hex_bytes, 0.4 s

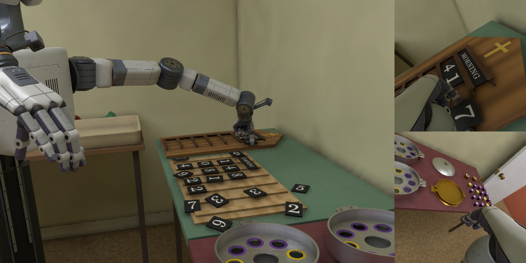R -234 165 543, 0 100 0, 90 0 -43, 96, tips 15 -12 123, 21 106 124, 4 106 125, -13 107 122, -28 104 102. L 205 457 1582, 17 98 3, 20 0 -98, 30, tips 15 -16 124, 15 -75 126, 6 -45 64, -10 -42 58, -22 -41 52. Base. Camera 488, -1 25 97, 100 5 0

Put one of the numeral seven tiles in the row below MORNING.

80080080080080080000080080080080080080080080080080080080080080080080E63D7C19787F786F9A37FF8268017FF7AD7F680080F86A80380584B80781583C800800800
